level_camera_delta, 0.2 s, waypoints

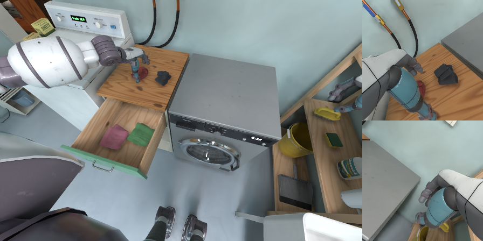R 583 411 332, 2 99 17, 12 -17 98, 27, tips 21 34 153, 30 82 154, 6 82 154. L -214 510 637, 6 98 17, -29 18 -94, 108, tips 21 6 154, 30 -122 155, 6 -123 154. Base. Head 17 58. Camera 1492, 0 85 52, 100 0 0

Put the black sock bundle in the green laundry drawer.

R500500500500500500499t500500500i500500500m500500500 L515502511502499500499t500498500i500501500m500500500 B500500500 E500500
